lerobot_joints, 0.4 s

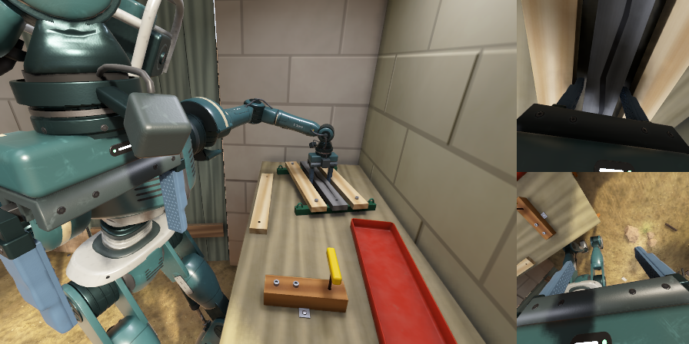R joints 126 61 -85 117 -56 113 -116, 320 -252 1161, 0 0 -100, 0 -100 0, 110. L joints 63 91 -77 83 -88 77 -67, 346 602 860, -1 1 -100, 86 51 -1, 66. Torso joints 366. Base. Camera 496 -360 1322, -38 83 -41, 91 42 0
{"right_j1.pos": 125.6, "right_j2.pos": 60.6, "right_j3.pos": -84.6, "right_j4.pos": 116.7, "right_j5.pos": -55.8, "right_j6.pos": 113.0, "right_j7.pos": -115.8, "right_grip.pos": 100, "left_j1.pos": 63.5, "left_j2.pos": 91.4, "left_j3.pos": -77.5, "left_j4.pos": 83.5, "left_j5.pos": -88.2, "left_j6.pos": 76.9, "left_j7.pos": -67.4, "left_grip.pos": 60, "t1.pos": 365.5, "forward.pos": 0.0, "left.pos": 0.0, "turn_left.pos": 0.0}

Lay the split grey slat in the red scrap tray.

{"right_j1.pos": 125.6, "right_j2.pos": 60.6, "right_j3.pos": -84.6, "right_j4.pos": 116.7, "right_j5.pos": -55.8, "right_j6.pos": 113.0, "right_j7.pos": -115.8, "right_grip.pos": 100, "left_j1.pos": 63.7, "left_j2.pos": 91.6, "left_j3.pos": -77.2, "left_j4.pos": 83.6, "left_j5.pos": -88.3, "left_j6.pos": 77.3, "left_j7.pos": -67.3, "left_grip.pos": 42, "t1.pos": 365.6, "forward.pos": -0.2, "left.pos": 0.0, "turn_left.pos": 0.0}
